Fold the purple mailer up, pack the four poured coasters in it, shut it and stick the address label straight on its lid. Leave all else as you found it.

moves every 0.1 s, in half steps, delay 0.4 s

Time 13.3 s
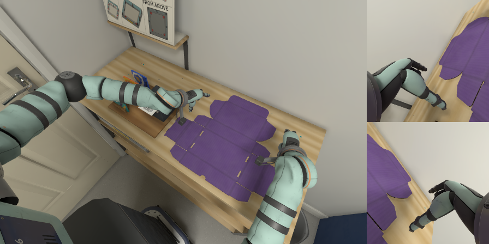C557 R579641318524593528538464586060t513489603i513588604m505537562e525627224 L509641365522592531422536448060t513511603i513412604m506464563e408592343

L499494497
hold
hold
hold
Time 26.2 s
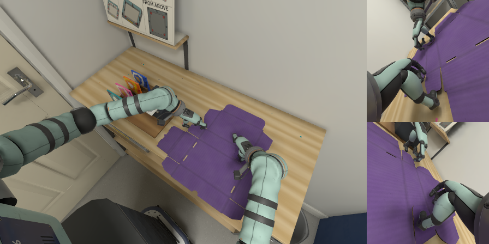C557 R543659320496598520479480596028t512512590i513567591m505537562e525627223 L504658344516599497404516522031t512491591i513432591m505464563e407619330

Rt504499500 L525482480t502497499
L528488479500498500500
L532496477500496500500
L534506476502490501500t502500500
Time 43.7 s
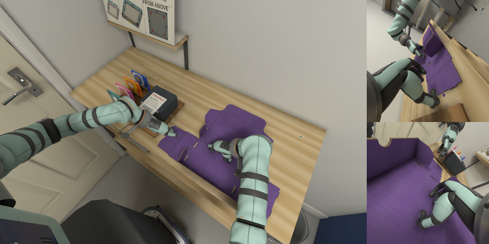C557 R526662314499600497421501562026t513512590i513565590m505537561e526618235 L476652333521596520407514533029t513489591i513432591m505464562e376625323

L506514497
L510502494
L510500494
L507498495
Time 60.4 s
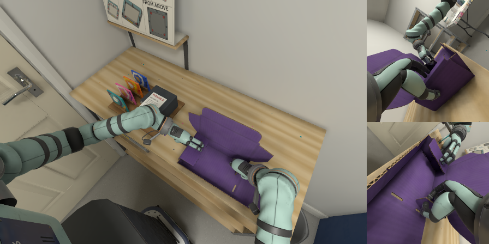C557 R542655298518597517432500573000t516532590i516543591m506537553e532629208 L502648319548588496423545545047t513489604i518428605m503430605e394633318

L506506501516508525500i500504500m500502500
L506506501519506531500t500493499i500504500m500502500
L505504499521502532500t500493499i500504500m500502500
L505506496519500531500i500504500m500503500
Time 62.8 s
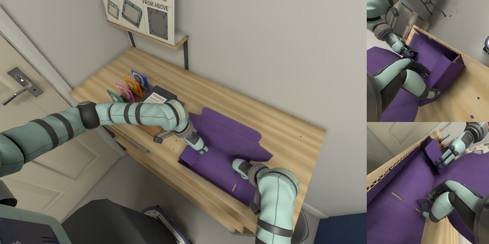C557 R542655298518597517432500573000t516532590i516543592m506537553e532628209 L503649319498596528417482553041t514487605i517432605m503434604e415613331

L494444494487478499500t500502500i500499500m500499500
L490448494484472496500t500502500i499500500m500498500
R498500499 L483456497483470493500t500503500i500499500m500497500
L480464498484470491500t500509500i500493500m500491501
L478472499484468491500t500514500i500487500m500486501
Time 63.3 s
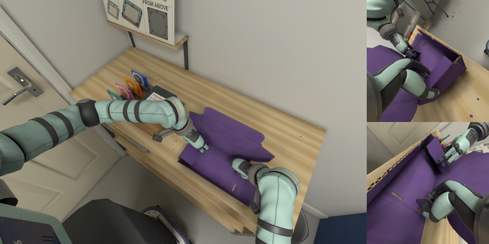C557 R542655299518597517432500573000t516532590i516543592m506537553e532628209 L503644319496597525415484550043t513487605i518430605m503434604e415611333

L474476501483468493500t500517500i500484500m500482501
L470480504485468494500t500514499i500488499m501486500e465510501
L468486504487468495500
L467490506487466495500
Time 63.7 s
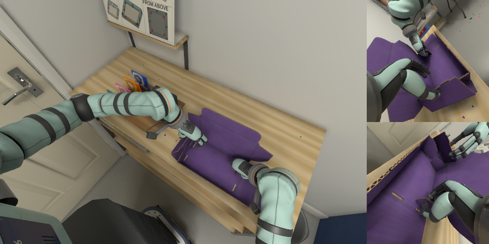C557 R542655298518597517432500573000t516532590i516543592m506537553e532629208 L500634318497599512405494531050t513491605i517428605m503430604e411609335

L467492506486466492500m500499500
L465496505488468493500
L464498507488468493500
L467502506488466493500
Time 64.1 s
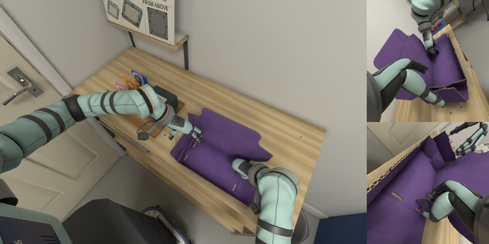C557 R542655298518597517432500573000t516532590i516543592m506537553e532629208 L493630318501600500400501506081t513508604i517412604m503412605e402610336

L467506506489466491500
L467510506489468491500
L467512506491466492500e461528475
L470518504491466492500
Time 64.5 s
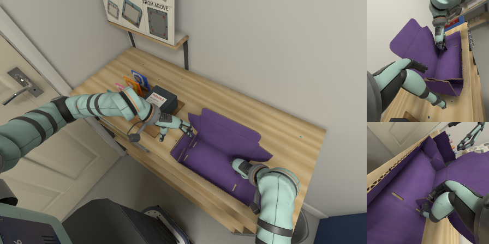C557 R542655298518597517432500573000t516532590i516543592m506537553e532629208 L486630320508599491402506480081t513509604i517412604m504411605e392612335

L474522501490468490500
L479530500492466491500
L485538498492466491500
L492546493493466489500
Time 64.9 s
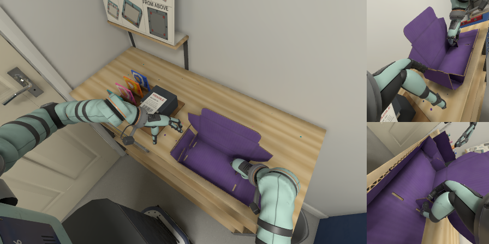C557 R542655298518597517432500573000t516532590i516543592m506537553e532629208 L479632321518597486412510454081t513509604i517412604m504411605e382617331

L499550490494466490500
L508554486493468489500
L516552484493468489500
L511532488497480494500
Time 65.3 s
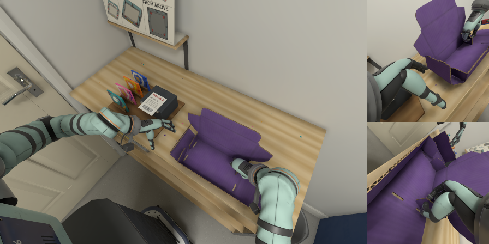C557 R542655298518597517432500573000t516532590i516543592m506537553e532629208 L475639322529594484428511432081t513509604i517412604m504411605e375625323

hold
L499498497
L498498499500500500500
hold
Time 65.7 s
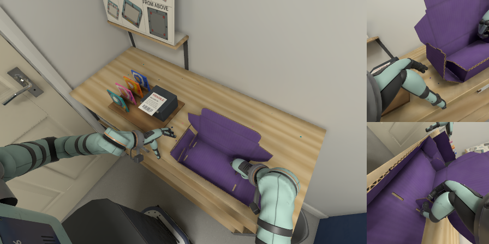C557 R542655298518597517432500573000t516532590i516543592m506537553e532629209 L476651319541590488449512415081t513509604i517412604m504411605e375637308

hold
hold
L499496497
hold
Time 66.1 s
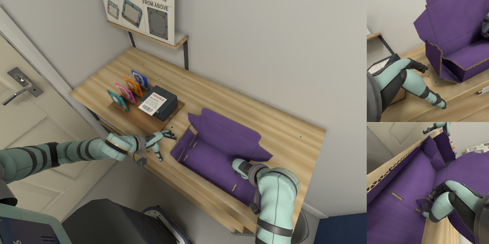C557 R542655298518597517432500573000t516532590i516543592m506537553e532628209 L477652319542590489451512414081t513509604i517412604m504411605e375638306

hold
R498502499 L513498494501496498500
R498504499 L525500489503494499500
R498506499 L526496487503496499500
R498508499 L522490485504498498500
L522484485506498497500
L525484484509500496500i501500500
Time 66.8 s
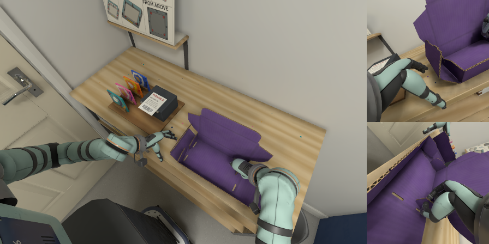C557 R542655298518597517432500573000t516532590i516543592m506537553e532629208 L478652318543590489452513413081t513509604i517412604m504411605e377639305

L524486482508500498500
L522488482507500499500e528504495
L520490486510498503500e530502496
L515488490511498509500
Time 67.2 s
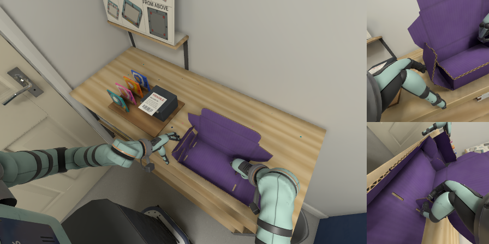C557 R542655298518597517432500573000t516532590i516543592m506537553e532629209 L484651316544589494455516412081t513509604i517412604m504411605e384642302

L512486491512498511500i502500500
L512484491514496512500
L512486491514496512500i503500500
L509490492511496513500
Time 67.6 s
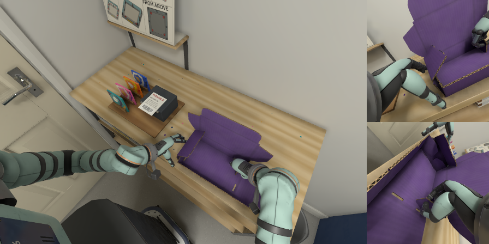C557 R542655299518597517432500573000t516532590i516543592m506537553e532628209 L489649313544590500455522413081t513509604i517412604m504411605e390643300

L509492492509498512500i504499500
L509494492507498511500
hold
Li506498499
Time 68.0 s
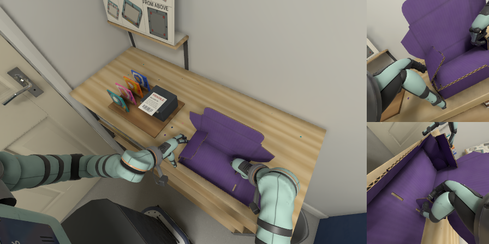C557 R542655299518597517432500573000t516532590i516543591m506537553e532628209 L490646312535593510456526414081t513509604i516412604m504411605e398645297

hold
hold
L489504503497504498500i507497499
L475510511492506493500e452496523
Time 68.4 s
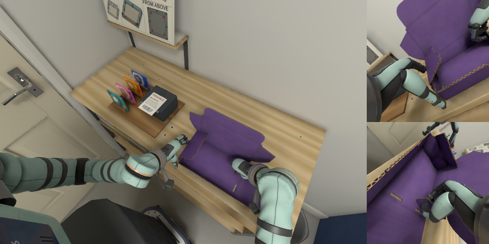C557 R542655298518597517432500573000t516531590i516543591m506537553e532628209 L491646311528595516457527414081t513509604i514413605m503411605e403645294

L467512518490506490500i506499500e441494531
L463512520489504491500i502501501e438492527
L465508521491504492500i498501501
L469500519495502493500i496501501
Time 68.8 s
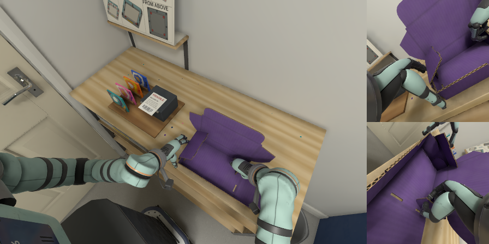C557 R542655298518597517432500573000t516532590i516543591m506537553e532628209 L490646311528595514457526414081t513509604i517412604m503411605e402645294

L480494511
L493490505501500498500
L504490498503500499500i499500500
L511494493505500503500
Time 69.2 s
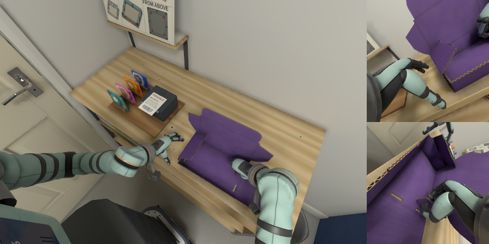C557 R542655298518597517432500573000t516532590i516543591m506537553e532628209 L483649315535593506455523413081t513509604i522411604m503411605e389644300

L518492489506498506500
L522490485506498506500
L523490483506498506500
L523492483506498506500i500501500
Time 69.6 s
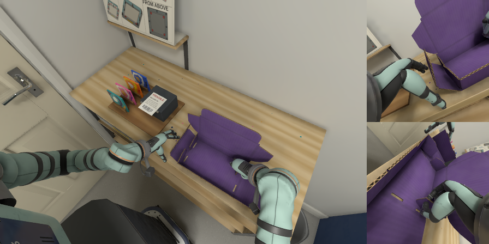C557 R542655298518597517432500573000t516532590i516543591m506537553e532628209 L481648317538592506456524413081t513509604i518412605m503411605e386643301

L526494483505498507500
L526496483505498507500e543500490
L525498484503498506500i501502501
L522500485502500504500
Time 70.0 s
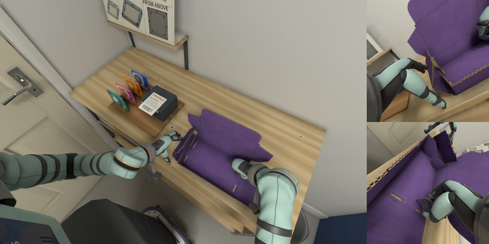C557 R542655298518597517432500573000t516532590i516543591m506537553e532628209 L485646314534594511456526414081t513509604i517411604m503411605e394645298

L512500491
Li502503501
hold
Li502504501
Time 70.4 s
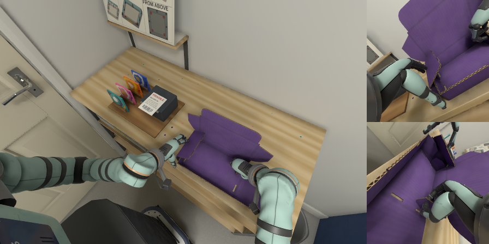C557 R542655298518597517432500573000t516532590i516543591m506537553e532628209 L491645311528595516457527414081t513509604i517410604m503411605e402645295

L503500499499500502500t500498501i501507502m500503500
L507498499500498504500t500492501i501510502m500509500
L511496497501498507500t499489501m500512500
L511498497503498511500t500497501m500505500
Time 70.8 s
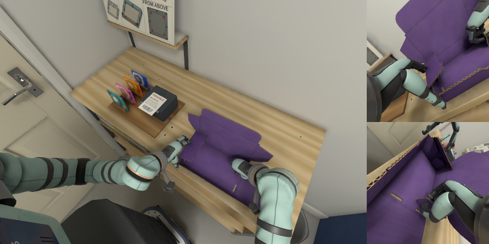C557 R542655298518597517432500573000t516532590i516543591m506537553e532628209 L492645310528595517457528414081t513509604i517410604m503411605e404645294

L510500499505500512500t500503500i501507501m501506500
L507500499505500512500i501507500m501505500
L506500501504500514500
L506502501505500515500t500493501i501506501
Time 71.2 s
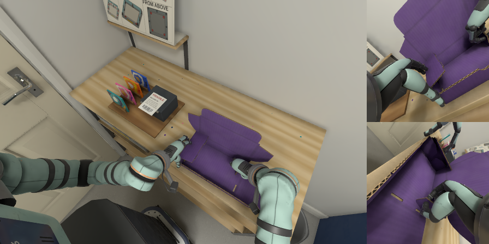C557 R542655298518597517432500573000t516532590i516543591m506537553e532628209 L493645310524595518457527414075t512504604i517415605m503417605e407645292

L504504500508502514500t501477503i500514502m501507500
L502506501505504515500t502463501i500523501m501511500
L502508501501506514500t502463498i500525500m501512499
L500512500501504514500t501468496i500523499m502513499e508496507
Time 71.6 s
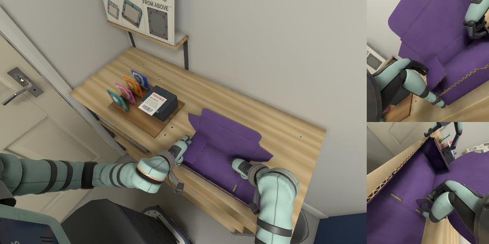C557 R542655298518597517432500573000t516532590i516543591m506537553e532628209 L494645310514596523456527414076t512508604i517419604m502421605e412644290

L501514503501502514500t501470495i500520498
L500516504499502513500
L501518505499502511500m503514499
L501518507498502508500t501473495
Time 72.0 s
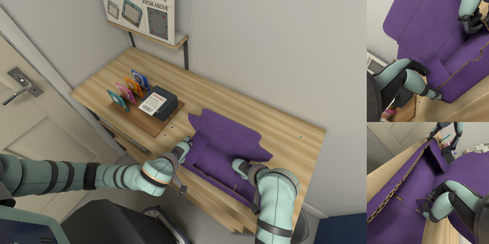C557 R542655298518597517432500573000t516532590i516543591m506537553e532628209 L494645310504596528451527417054t513493607i518429606m501422605e416643290

Lt500477496i499513498m503513499
Lt500483497i499509499m503511499
Lt500488499i499505500m503509500
Lt499494500i499502500m503507500
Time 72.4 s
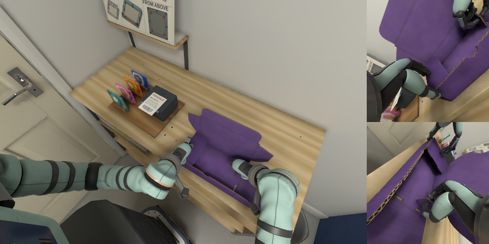C557 R542655298518597517432500573000t516532590i516543591m506537553e532628209 L494645310499595531449526418053t514491606i518431606m501422605e417643290

Lt499498500i500499500m503505500
Lt499502500i500496500m503504501
L501516507494506503500t499504500i500495500
L501516505493510505500t499501499i500497500m503506501
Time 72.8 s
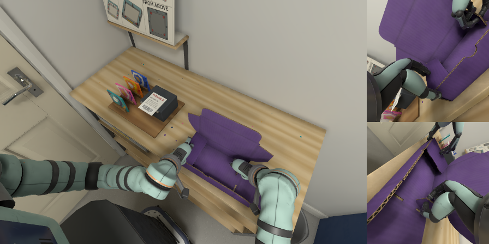C557 R542655298518597517432500573000t516532590i516543591m506537553e532628209 L494645310499595531449526418053t514492606i518431606m500422605e417643290

L501516505491512504500t499501499
L502518504487514502500t500496499i500502500m503506501
L503518502487512502500t500496500
L503520502487510502500t500497500
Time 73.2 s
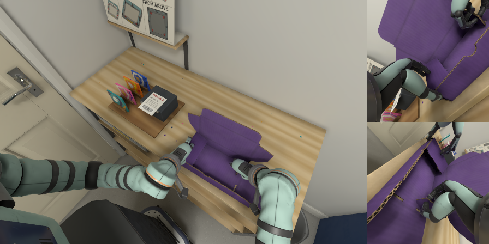C557 R542655298518597517432500573000t516532590i516543591m506537553e532628209 L494645310499595531447526419058t513496606i518428606m500423604e417643291

R500508500 L505520503489508503500t500499500m505506502
L504522500i500501500m505505503
L504522500491504504500t499500500
Lt499500500
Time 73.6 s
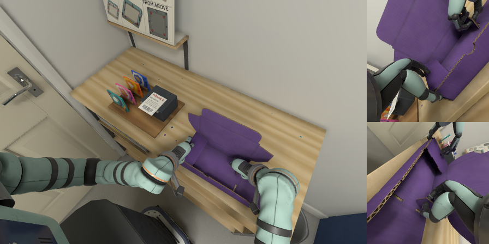C557 R542655298518597517432500573000t516532590i516543591m506537553e532628209 L494645311501596528441523423057t513495605i518428605m498424603e415643293

hold
Lt499501500i500501500
L504522500492502507500i499500500
L507522499498500515500
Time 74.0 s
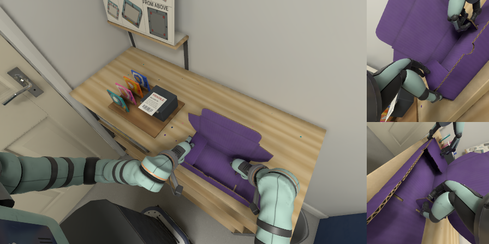C557 R542655298518597517432500573000t516532590i516543591m506537553e532628209 L494645311502596527440523424058t513496605i518428605m498425602e415643294

Rt503519488i504483487 L507522499505496524500i500501500
L505520499507494527500
L504518500508494530500i500501500
L504518500508494530500i500501500e529492486
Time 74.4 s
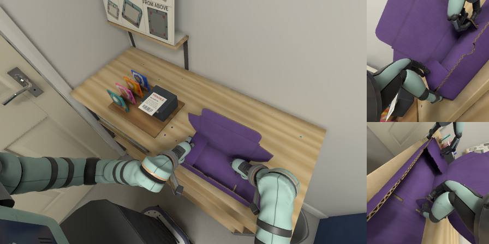C557 R542655298518597517432500573000t516532590i516543591m506537553e532628209 L494645310500596528440522423059t513497605i518428605m498424603e415643294

L502516501507494527500m505505501e525490496
L501514503507494525500e522490498
L500514504504494521500e519490499
L498512503501498514500
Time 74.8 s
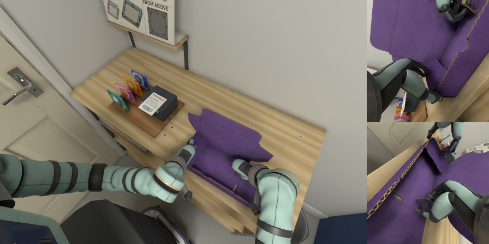C557 R542655298518597517432500573000t516532590i516543592m506537553e532628209 L495646310480590538441520422060t512498605i518427605m498424604e422642289

hold
L497510505495500501500
hold
hold
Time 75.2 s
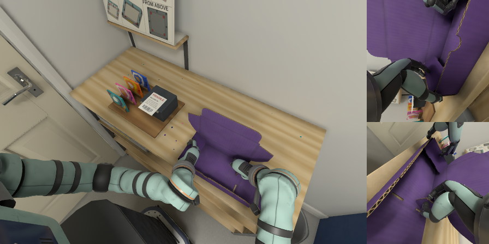C557 R542655298518597517432500573000t516532590i516543591m506537553e532628209 L495646310465583545442518421061t512498605i518426605m499423605e428639288

L498510503498504503500
L501508503503508506500e496496519
L502508501503510506500e499494522
L503508499500510509500
L503510499492510509500
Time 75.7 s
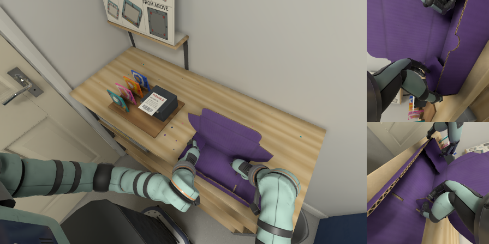C557 R542655298518597517432500573000t516532590i516543591m506537553e532628209 L495646310465582545441518421061t512498605i518427605m499423605e429639288

L503512499484510507500
L502514501476510502500
L502518501470512497500
L499522502467514493500e477502528
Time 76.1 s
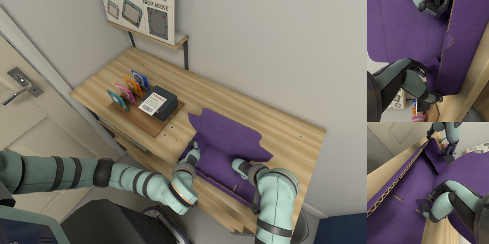C557 R542655298518597517432500573000t516532590i516543591m506537553e532628209 L495646310464578551435518426060t512498605i518427605m499425605e428638291

L499524502464516491500e472500537
L501526503462516490500i500496500m508499503e469502535
L501530503459516491500i500500501m509504503e465502533
L502534501458516492500t500499500i500501500e465500533
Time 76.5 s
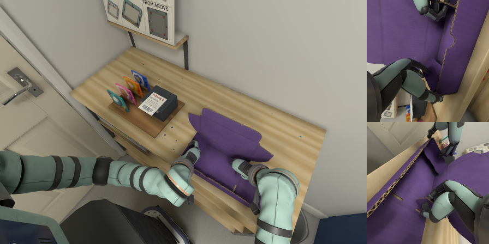C557 R542655298518597517432500573000t516532590i516543592m506537553e532628209 L496646309469585542430509429060t512498605i518427605m495425603e427638293

R505502503 L504500505505498503500i500498500m509501505e504500498
Li500501500m503504502
hold
hold
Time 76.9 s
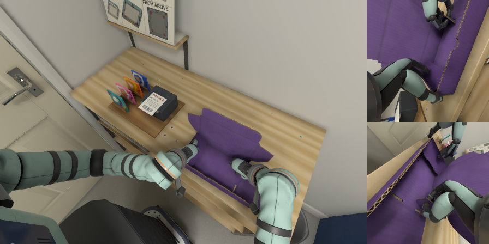C557 R542655298518597517432500573000t515532590i516543592m506537553e532628209 L496648308483596522422501438060t513498605i518427606m500425603e420637301

hold
Li500497500m500497500
hold
hold
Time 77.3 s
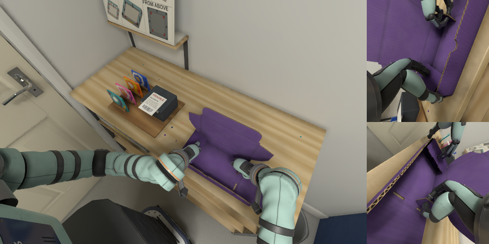C557 R543655299518597517432500573000t515532590i516543592m506537553e532628209 L497646310480593531425505435059t513498605i518427606m504427605e423638299

R498504499 L492502502499510497500t500501500i500497499m500496500
R498506499 L486504504499522495500t500504500i500496500m500495501
R496508500 L484506507497530494500t500506500i500494500m500494501
R496510500 L482508511498534492500m500494501
R497510501 L485508514497534489500m500495500
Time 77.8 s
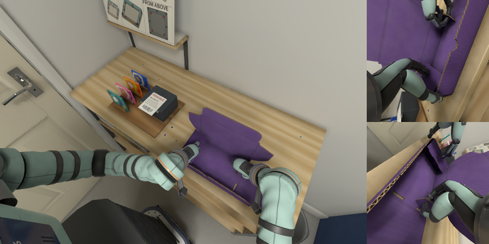C557 R543655299518597517432500573000t515532590i516543592m506537553e532628209 L496646310480593530424505435061t513498605i518425606m503425605e423638299

L488508516496536491500m500496500
L493508517496536491500e443456564
L496506516493534492500e448456555
L496502511494524494500
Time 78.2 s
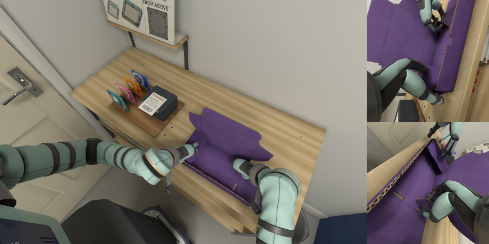C557 R543655298518597517432500573000t515532590i516543592m506537553e532628209 L494647311492594533413510452071t513503605i518419606m503420605e413635311

Lm500501501
Lm500502501
Li500501500
Lm500503501
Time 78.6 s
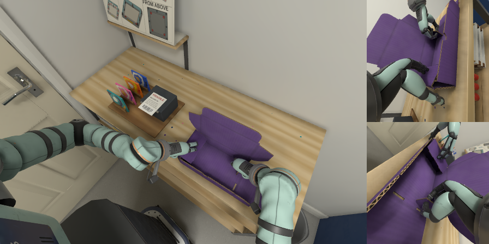C557 R543655299518597517432500573000t515532590i516543592m506537553e532628209 L493648314509595531404516477075t513504605i518418606m503415605e400626324

Lt500498500i500502500m500502500
L501502505498512499500t500495500i500505500m500505500
L502504513495528497500
L503504515493536496500t500496500i500505500m500505500
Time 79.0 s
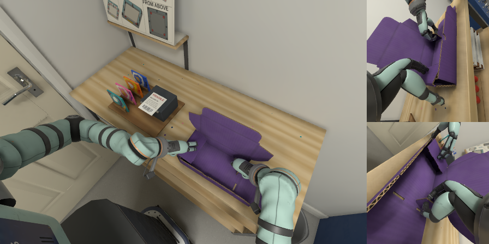C557 R543655299518597517432500573000t515532590i516543592m506537553e532628209 L493648314511595529403517481075t513504605i518418605m503416605e398625326

L504504516493536496500t500496500i500505500m500505500
L507502516492536498500t500496500i500501500m500501500
L508502514492538498500t500496500m500499500
L508500514492538498500t500496500
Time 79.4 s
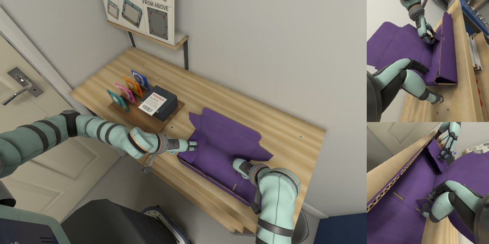C557 R543655299518597517432500573000t515532590i516543592m506537553e532628209 L493648316517595526402519494067t513499605i518421605m503419605e396622329

L509498512491538500500t500496500
L510498510493538501500t500496500
L513496510493536501500t500496500
L513496505493530501500t500496500
